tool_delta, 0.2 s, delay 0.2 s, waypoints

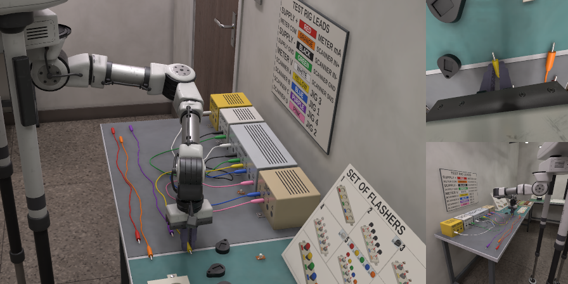R -20 932 1162, 0 100 -1, -95 -1 -32, 10. Base. Camera 946, 2 47 88, 100 -5 0

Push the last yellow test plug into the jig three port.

R494488460500500489490 B500500500
